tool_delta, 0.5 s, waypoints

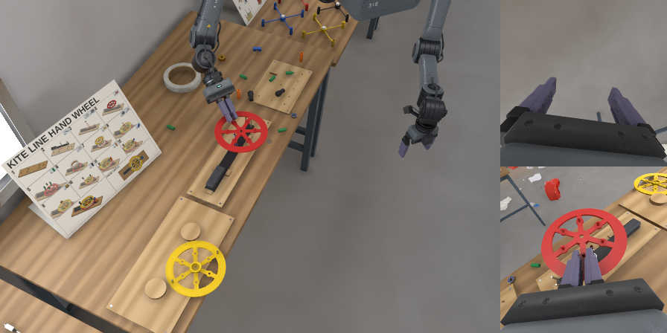R -67 1170 1054, 44 58 -69, -84 0 -54, 11. L 595 1354 1062, 0 100 0, 94 0 34, 94. Base. Camera 2097, 0 81 59, 100 0 0

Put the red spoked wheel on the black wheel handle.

R496495499503500498489 L499500500 B500500500
